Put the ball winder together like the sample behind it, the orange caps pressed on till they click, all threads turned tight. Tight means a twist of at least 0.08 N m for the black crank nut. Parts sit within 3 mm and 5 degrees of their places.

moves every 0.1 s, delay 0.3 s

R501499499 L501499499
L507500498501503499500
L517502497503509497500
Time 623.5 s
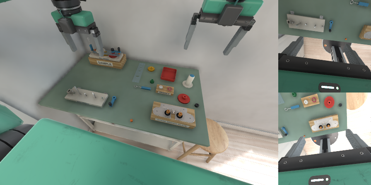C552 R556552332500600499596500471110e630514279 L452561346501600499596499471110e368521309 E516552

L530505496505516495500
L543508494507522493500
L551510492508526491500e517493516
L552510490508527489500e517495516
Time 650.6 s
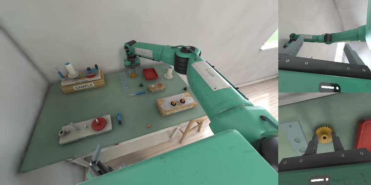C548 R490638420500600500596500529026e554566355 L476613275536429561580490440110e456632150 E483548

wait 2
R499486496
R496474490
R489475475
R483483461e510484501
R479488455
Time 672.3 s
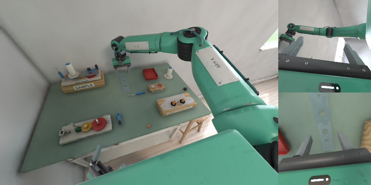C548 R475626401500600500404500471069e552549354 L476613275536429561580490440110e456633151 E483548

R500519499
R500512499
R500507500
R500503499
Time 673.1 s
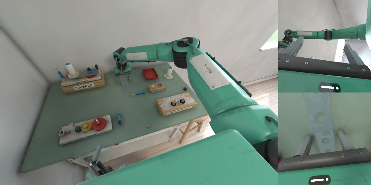C548 R475641401500600500404500471069e550557355 L476613275536429561580490440110e456633151 E483548

R500499499500500500460
R500499499500500500490
R500499499500500500490
R500499499500500500490
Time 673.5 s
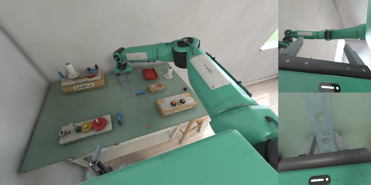C548 R475641401500600500404500471049e550557355 L476613275536429561580490440110e456633151 E483548

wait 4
R500485498
R500471497500499500500
R499461493500497500500
R496459486500494500500
R490462475500488500500
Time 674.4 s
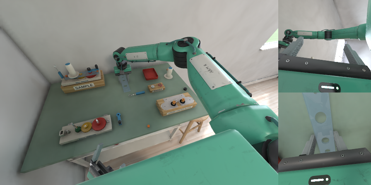C548 R475639401500600500404500471047e551556354 L476613275536429561580490440110e456633150 E483548

R486469464500483499500e499479497
R483480456500479499500e497483497
R481488451500476500500e497487497
R481492449500475500500
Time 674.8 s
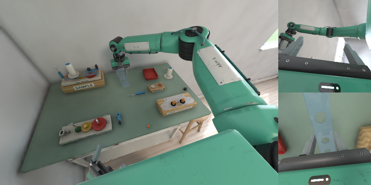C548 R472622395500600500408500461047e554546354 L476613275536429561580490440110e456633151 E483548

R481493449500475500500
R480494448499475500500
R480494448499475500500
R480493448500475500500
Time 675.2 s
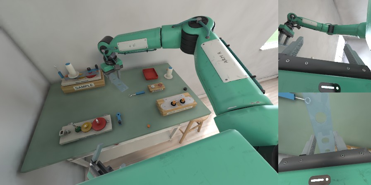C548 R464616375500600501427501432047e552540353 L476613275536429561580490440110e456633151 E483548

R481493449500475500500
R481494449500475500500
R481494449500475500500
R480494448500475500500
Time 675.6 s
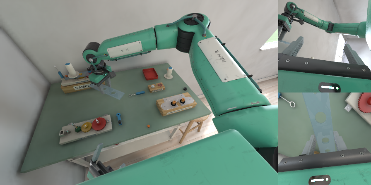C548 R455613352500600501458500409047e546537351 L476613275536429561580490440110e456633151 E483548

R480494449500475499500e469495490
R481496450500476500500e469496489
R483500454500478500500
R489509470499485500500
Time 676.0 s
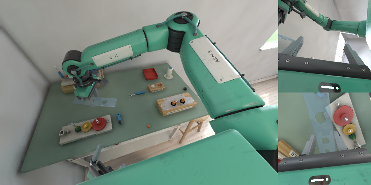C548 R446611330500600501496501400047e535536349 L476613275536429561580490440110e456633151 E483548

R495515486499493500500
R499511495
R501503498
hold
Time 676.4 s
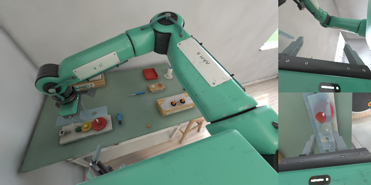C548 R439612312500600501527501404047e523536345 L476613275536429560580490440110e456633151 E483548

hold
R501499500
hold
R502499500
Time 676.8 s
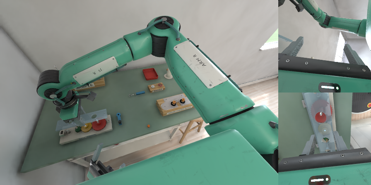C548 R438615310500600500529500404047e522538345 L476613275536429561580490440110e456633151 E483548

R502499501
hold
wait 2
R501507499500499500500
R500514498
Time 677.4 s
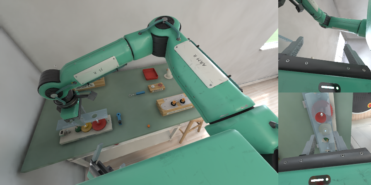C548 R438615311500600500529500404047e522538345 L476613275536429561580490440110e456633151 E483548

R500519499
R501521499500500501500
R501519499
R501515499
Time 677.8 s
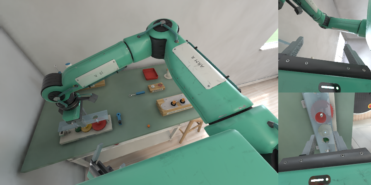C548 R438619311500600500529500404047e521540345 L476613275536429561580490440110e456633151 E483548

R501508499
hold
hold
hold
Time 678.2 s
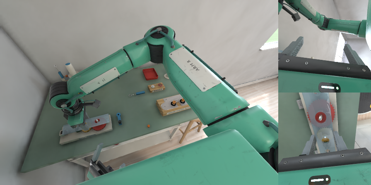C548 R438627311500600500530500404047e520545346 L476613275536429561580490440110e456633151 E483548

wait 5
R500499500
R500501500
R501503499
R501504499
R501504499
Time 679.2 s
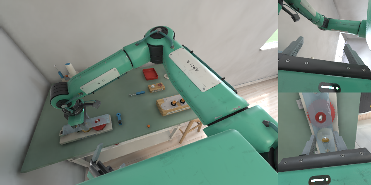C548 R438628311499600500529500404047e520545346 L476613275536429561580490440110e456633151 E483548

R501504499
R501504499
R500504499
R500504500
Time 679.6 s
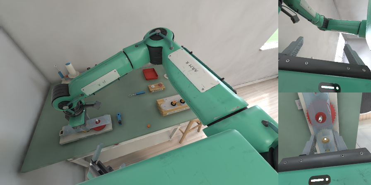C548 R438630311500600500529500404047e520546346 L476613275536429561580490440110e456633151 E483548

hold
R501500499
R501500499
hold
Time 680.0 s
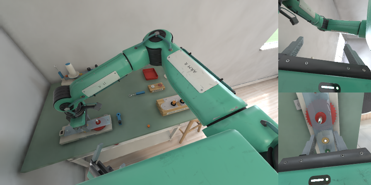C548 R438632311500600500529500404047e519548346 L476613275536429561580490440110e456633151 E483548

hold
R501499499500501500510
R501499499500501500509
hold
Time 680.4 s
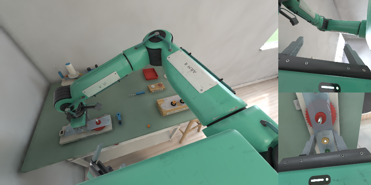C548 R438632311499600500529500404047e520548346 L476613275536429561580490440110e456633151 E483548

hold
R501491500
R502478500500499500500
R510469500500498500500
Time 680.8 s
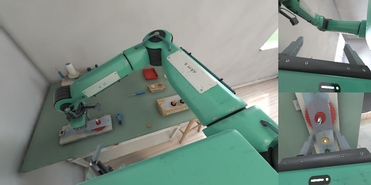C548 R438632311500600500529500404056e520548346 L476613275536429561580490440110e456633151 E483548

R521466499500496500497
R534474500500493500494
R546489501500491500500e539487510
R553501501500490500497
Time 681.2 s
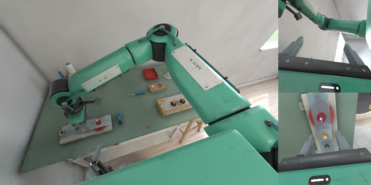C548 R441622311500600500531500405056e523544346 L476613275536429561580490440110e456633151 E483548

R554507501500490499500
R554510502500490499497
R554511502500490499500
R555511501500490499496
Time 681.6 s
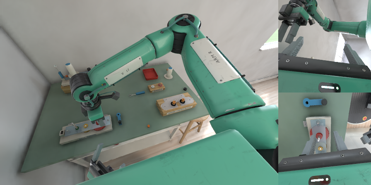C548 R458618311499600500542500409047e539538350 L476613275536429561580490440110e456633151 E483548

R554510501500490500500e549502499
R553510501500489500497
R553510501500489499500
R550509501500491499497
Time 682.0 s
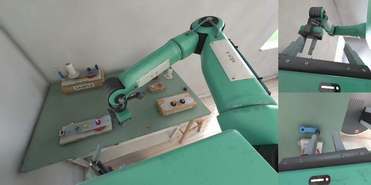C548 R485624312500600500557500418040e560540353 L476613275536429561580490440110e456633151 E483548

R543508501500492499500
R531506500500494499500e534502491
R518503500500496499500
R507501500
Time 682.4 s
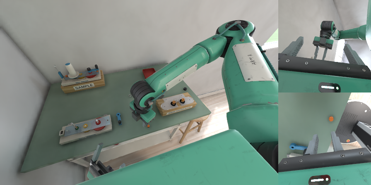C548 R505628313499600500568500427034e584542351 L476613275536429561580490440110e456633151 E483548

R502500499
hold
hold
hold
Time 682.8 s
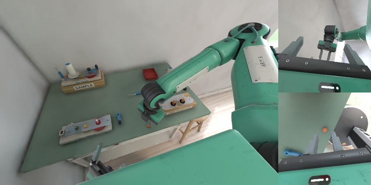C548 R514630313500600500573500431034e595543348 L476613275536429561580490440110e456633151 E483548

hold
hold
R499500499
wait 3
R500509499
R500518499501500501500
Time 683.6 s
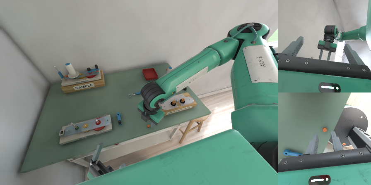C548 R514630313500600500573500431034e594543348 L476613275536429561580490440110e456633151 E483548

R500519499
R500517499
R500512499
R500507499
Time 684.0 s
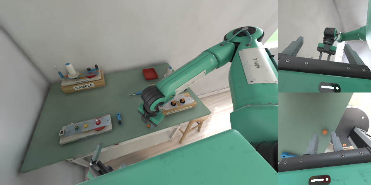C548 R514634313500600500573500431034e594546348 L476613275536429561580490440110e456633151 E483548

hold
hold
R500499500500499500466
hold
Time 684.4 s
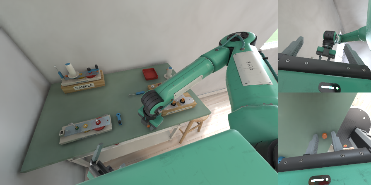C548 R515640313499600500573501431034e593551349 L476613275536429561580490440110e456633151 E483548

R500500499
hold
hold
hold
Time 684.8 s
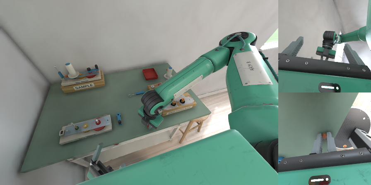C548 R515640313499600500573501432013e593551349 L476613275536429561580490440110e456633151 E483548

R493489498e491490501
R484478497
R469477496
R457483495
R451486494e444491508
R450486494
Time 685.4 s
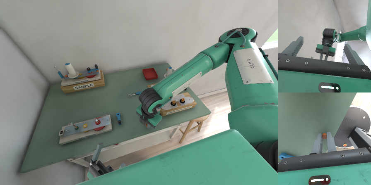C548 R511635313499600500573501432013e589547350 L476613275536429561580490440110e456633151 E483548

R450485494
R451486494
R451486494
R451486494e455492494
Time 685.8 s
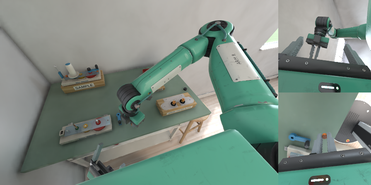C548 R491629311500600500573500432013e568543353 L476613275536429561580490440110e456633151 E483548

R451485494e456494492
R451485494e458498491
R452486495e459498489
R451486495
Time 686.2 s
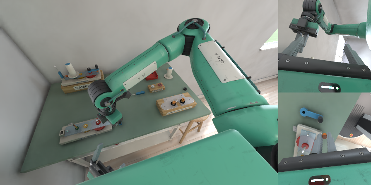C548 R469623309500600500573500432013e546540352 L476613275536429561580490440110e456633151 E483548

R451486494
R452487494500501500500
R451488494
R452493494
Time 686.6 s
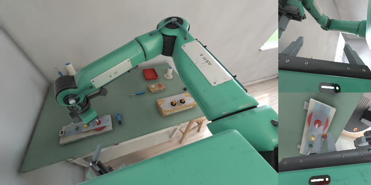C548 R447617307500600500573500432013e528539347 L476613275536429561580490440110e456633151 E483548

R459504495
R469516497
R481525499
R490529499
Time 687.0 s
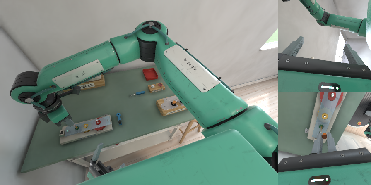C548 R428612305501600500572499431013e510540339 L476613275536429561580490440110e456633151 E483548

R497526499
R500520500
R501510500
hold
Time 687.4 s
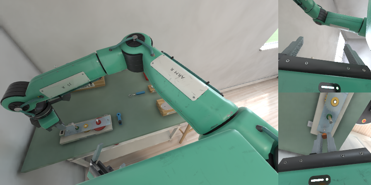C548 R415622304500600500572500431013e501548334 L476613275536429561580490440110e456633151 E483548

hold
hold
hold
hold
